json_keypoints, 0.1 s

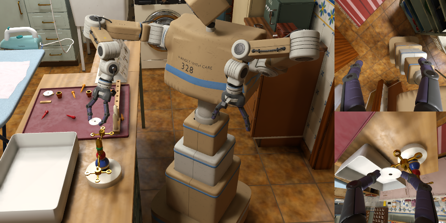R 483 -295 984, 51 -2 -86, 4 100 0, 44, tips 0 -30 146, 0 31 146. L 261 228 1040, 0 0 -100, 0 -100 0, 126, tips 0 75 146, 0 -74 147. Base. Camera 1329 634 1894, -68 -45 -58, -54 84 -1
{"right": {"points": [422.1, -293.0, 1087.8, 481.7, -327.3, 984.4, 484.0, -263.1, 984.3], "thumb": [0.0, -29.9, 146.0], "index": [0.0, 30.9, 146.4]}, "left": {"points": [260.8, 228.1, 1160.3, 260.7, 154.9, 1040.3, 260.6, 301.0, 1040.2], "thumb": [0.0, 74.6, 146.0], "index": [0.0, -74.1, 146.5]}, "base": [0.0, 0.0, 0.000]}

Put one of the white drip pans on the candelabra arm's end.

{"right": {"points": [431.0, -260.5, 1086.8, 490.7, -285.2, 982.8, 491.2, -235.9, 983.1], "thumb": [0.0, -19.8, 143.8], "index": [0.0, 15.9, 143.3]}, "left": {"points": [260.9, 229.2, 1160.2, 260.8, 155.7, 1040.5, 260.7, 301.8, 1040.0]}, "base": [-0.1, -0.1, 0.000]}
